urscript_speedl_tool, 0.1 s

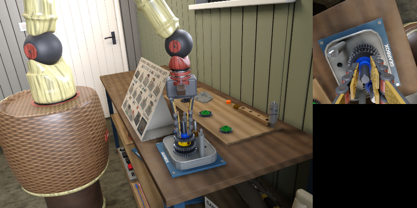R 54 376 721, 0 100 0, -100 0 4, 22. Base. Camera 494, -4 36 93, 100 10 0

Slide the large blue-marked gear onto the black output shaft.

speedl(in_tool([-0.001, 0.003, 0.041, 0.00, 0.00, 0.00]), a=5)
rq_move(233)
set_base([0.000, 0.000, 0.00])
